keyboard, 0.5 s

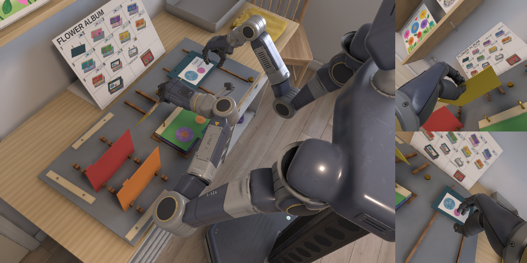R 122 812 875, -1 100 0, -85 0 53, 30, tips 15 24 124, 23 69 125, 7 69 125, -10 40 66, -22 39 59. L -49 737 630, -51 79 33, 67 61 -42, 0, tips 15 -42 123, 22 -53 125, 7 -53 124, -10 -43 56, -22 -42 51. Base. Camera 941, 6 83 56, 100 -7 0

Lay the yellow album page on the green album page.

R> d1 w1 L> d58 f30 s12 i11 j18
